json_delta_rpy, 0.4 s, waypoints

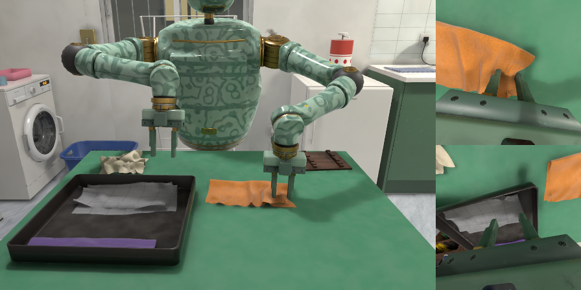R 502 -94 127, 24 -2 -97, 1 100 -2, 46. L 510 240 13, 0 -1 -100, 3 100 -1, 32. Base. Camera 1358 121 479, -93 -7 -36, -7 100 -1

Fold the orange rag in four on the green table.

{"right": {"position": {"x": 0.7, "y": -0.8, "z": -0.4}}, "left": {"position": {"x": -1.6, "y": -6.1, "z": -2.0}, "rotation": {"roll": -0.5, "pitch": 0.2, "yaw": -0.2}, "grip": 0.22}, "base": {"forward": -0.1, "left": 0.0, "turn_left": 0.0}}
